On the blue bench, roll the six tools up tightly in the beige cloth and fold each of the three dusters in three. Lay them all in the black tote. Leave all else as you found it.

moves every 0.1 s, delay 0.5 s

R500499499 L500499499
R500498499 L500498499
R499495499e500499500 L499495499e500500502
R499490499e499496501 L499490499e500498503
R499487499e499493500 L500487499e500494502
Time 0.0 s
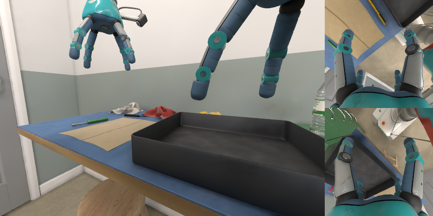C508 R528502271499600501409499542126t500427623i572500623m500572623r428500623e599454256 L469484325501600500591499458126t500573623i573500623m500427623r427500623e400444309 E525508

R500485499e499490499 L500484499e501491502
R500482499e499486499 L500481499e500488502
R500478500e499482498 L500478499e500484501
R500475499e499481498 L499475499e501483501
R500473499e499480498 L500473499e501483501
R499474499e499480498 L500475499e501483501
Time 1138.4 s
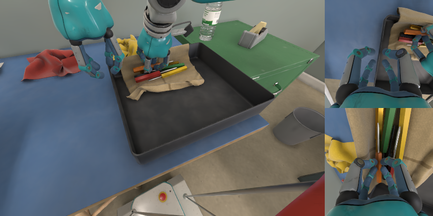C551 R494555337483591537463529412017t500485622i515500622m500515622r485500622e574499323 L468539310496599509524492597026t500520623i520500623m500480623r480500624e411482264 E474552

hold
Rr499500501
hold
hold
R501494499i499500500
R501490498
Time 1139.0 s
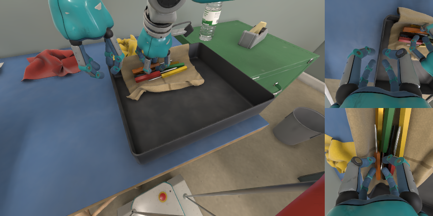C551 R494555337483591537463529412026t500481623i520500623m500520623r481500623e574499323 L468539310496599509524492597026t500520623i520500623m500480623r480500624e411482264 E474552

R504485498
R507483497498500499500
R512485496495500498500
R516488496493500497500
R517489496493499496500
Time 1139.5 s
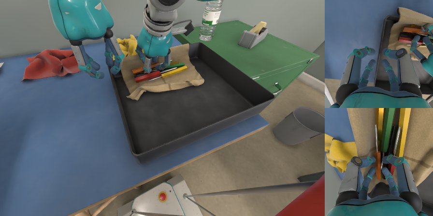C551 R494553336483591537463529412026t500481623i519500623m500519623r480500624e574498323 L468539310496599509524492597026t500520623i520500623m500480623r480500624e411482264 E474552

R517489496493499496500
R517489496493500497500
R518490496493500497500
R519493496494498496500
R519495496494496496500
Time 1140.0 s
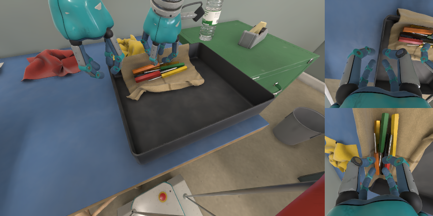C551 R501546335488595527465521409026t500481623i519500623m500519623r480500624e579493325 L468539310496599509524492597026t500520623i520500623m500480623r480500624e411482264 E474552

R519497496494494496500
R519498496494493497500
R519498496494493497500
R519498497494493496500
R518498497495493496500
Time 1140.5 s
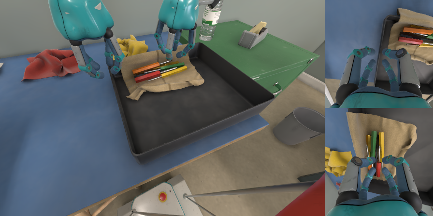C551 R510543332493598516468513406026t500481623i519500623m500519623r480500624e586488325 L468539310496599509524492597026t500520623i520500623m500480623r480500624e411482264 E474552

R516499497496494497500
R512499497496495498500
R509499498497497499500
R505499498
hold
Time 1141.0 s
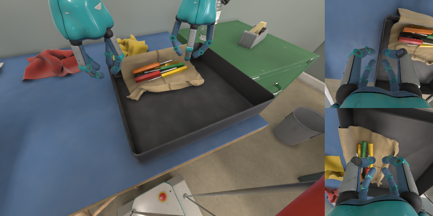C551 R521542331498600504481504402026t500481623i519500623m500519623r480500624e593485323 L468539310496599509524492597026t500520623i520500623m500480623r480500624e411482264 E474552

hold
hold
Lt500508500i505500499m500496499r496500499
Li509500502r491500502
Li509500503m500495500r491500503
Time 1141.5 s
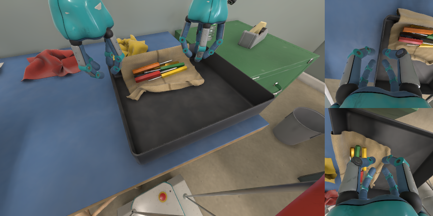C551 R525542329500600500486500401026t500481623i519500623m500519623r480500624e596484322 L468539310496599509524492597026t500520623i520500623m500480623r480500624e411482264 E474552

Li509500502m500494500r491500502
Li510500502m500495501r490500502
Li510500501r490500501
Li510500501r490500501
Li510500501r490500501
Li510500500r490500500
Li510500500r490500500
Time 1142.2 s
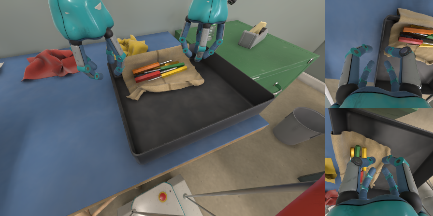C551 R525542329500600500486500401026t500481623i519500623m500519623r480500624e596484322 L468539310496599509524492597041t500528623i532500625m500473623r469500626e411482264 E474552

Li510500500r490500500
Li510500499r490500499
Rt500493500i504500499m500504499r496500499 Li510500499r490500499
Ri505500501m500504500r495500500 Li510500498r490500498
Rt500493500i508500502m500505500r492500502 Li508500499r490500498
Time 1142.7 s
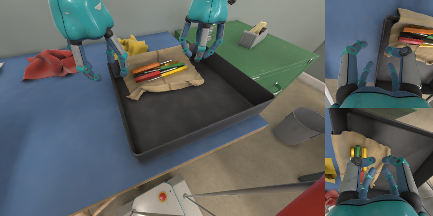C551 R525542329500600500486500401026t500481623i519500623m500519623r480500624e596484322 L468539310496599509524492597042t500528623i545500627m500472623r456500627e411482264 E474552

Rt500496500i508500502m500506501r492500502 Li506500499r490500498
Ri508500502m500505501r492500502 Li505500499r490500497
Ri508500501r492500501 Li504500499r490500497
Ri508500501m500502500r492500501 Li504500500r490500497
Ri508500501r492500501 Li503500500r490500496
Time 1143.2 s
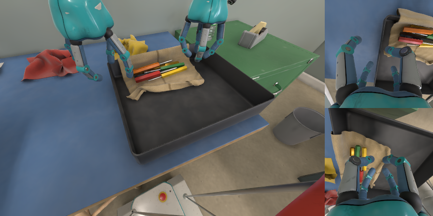C551 R525542329500600500486500401036t500474623i523500624m500523623r476500624e596484322 L468539310496599509524492597042t500528623i560500625m500472623r440500626e411482264 E474552

Ri509500501r491500501 Li503500500r491500496
Ri509500501r491500501 Li504500499r491500495
Ri509500500r491500500 Li504500499r491500495
Ri509500500r491500500 Li504500499r491500495
Ri509500500r491500500 Lr491500494
